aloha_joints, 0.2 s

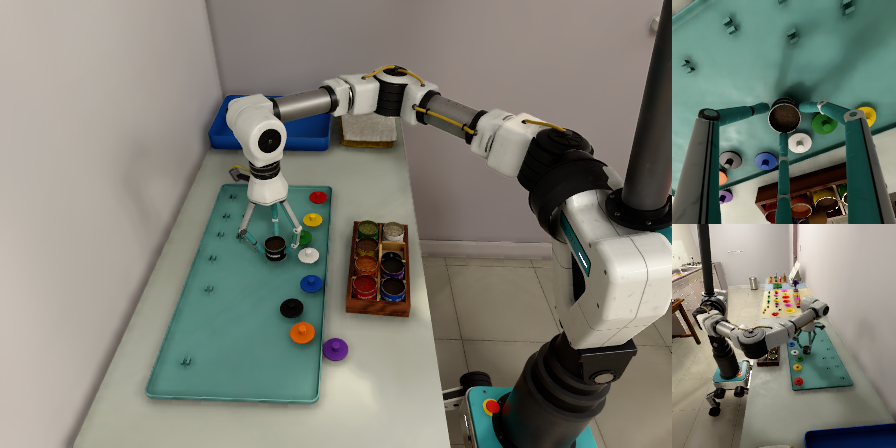R joints 107 47 -87 85 -89 95 3, 643 -225 44, 0 0 -100, -83 -56 0, 52, tips 0 -32 200, 28 17 200, -28 16 200. Torso joints 169. Base. Camera 482 488 753, 2 -74 -67, -100 -3 0
[1.867, 0.826, -1.523, 1.478, -1.554, 1.656, 0.054, 0.30, 0.000, -0.032, 0.200, 0.028, 0.017, 0.200, -0.028, 0.016, 0.200, 0.169, 0.000, 0.000, 0.000]

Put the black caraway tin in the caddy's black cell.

[1.867, 0.826, -1.523, 1.478, -1.554, 1.656, 0.055, 0.25, 0.000, -0.027, 0.200, 0.023, 0.014, 0.200, -0.023, 0.014, 0.200, 0.169, 0.000, 0.000, 0.000]
